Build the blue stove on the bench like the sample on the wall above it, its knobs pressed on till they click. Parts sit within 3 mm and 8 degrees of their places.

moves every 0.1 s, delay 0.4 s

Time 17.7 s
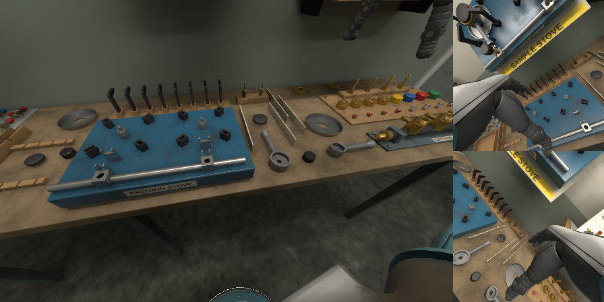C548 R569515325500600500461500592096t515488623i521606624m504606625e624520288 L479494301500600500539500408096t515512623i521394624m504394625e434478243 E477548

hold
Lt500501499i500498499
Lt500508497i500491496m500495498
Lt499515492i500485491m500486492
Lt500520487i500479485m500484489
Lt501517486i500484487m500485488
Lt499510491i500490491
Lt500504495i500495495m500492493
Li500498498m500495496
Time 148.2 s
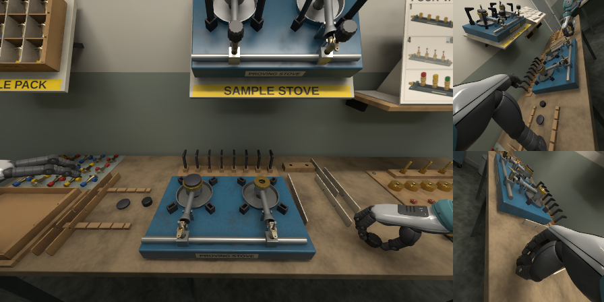C533 R596596301500600501427499569025t515524625i522563626m504564625e640544219 L408563299519596518429526435096t516536606i521370607m504370608e370548211 E500533

R453480498500490500500
R452483498499490500500e493494542
R452484498500490500500e489490543
R452484498500490500500
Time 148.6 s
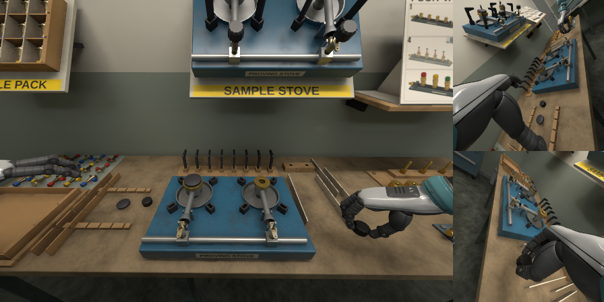C533 R580583300499600501419499558025t516524625i522563626m504564625e640543229 L408563299519596518429526435096t516536606i521370607m504370608e370548211 E500533

R452485497500490500500
R453485498500490501500
R456486498500491501500
R465492498500493500500
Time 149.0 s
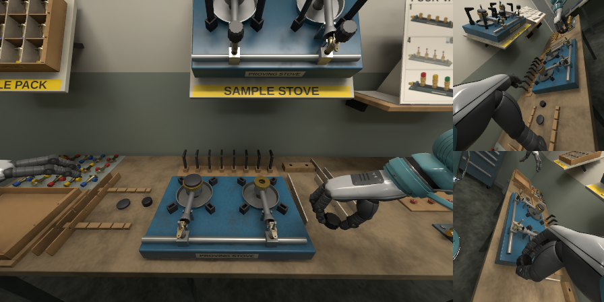C533 R559575299500600501411500545025t516524625i522563626m504564625e637541247 L408563299519596518429526435096t516536606i521370607m504370608e370548211 E500533

R474497499500494500500e484492521
R485502500
R493505500500498501500
R498504500
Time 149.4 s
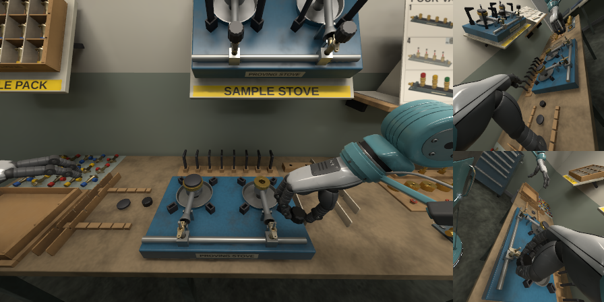C533 R539569298500600500405500532025t516524625i522563626m504564625e627537266 L408563299519596518429526435096t516536606i521370607m504370608e370548211 E500533

hold
R500501500
hold
hold
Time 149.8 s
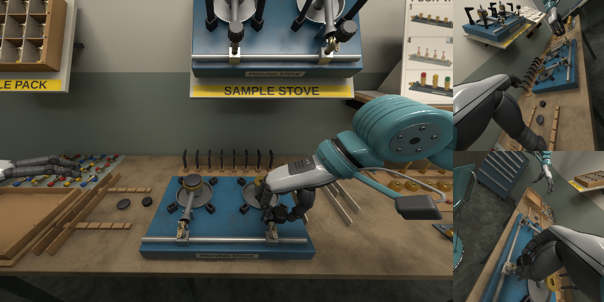C533 R531568297500600500404500526025t516524625i522564626m504564625e622535273 L408563299519596518429526435096t516536606i521370607m504370608e370548211 E500533

hold
R499502499
R499504499499500500500
R499506500498500500500
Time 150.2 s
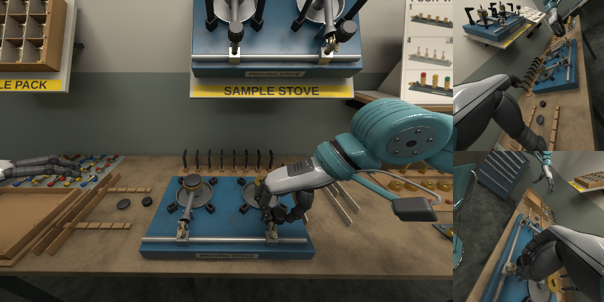C533 R531569297500600500403500526025t516524625i522563626m504564625e622535273 L408563299519596518429526435096t516536606i521370607m504370608e370548211 E500533

R499507500
R499508500
R500508500
R501508500
R501506500
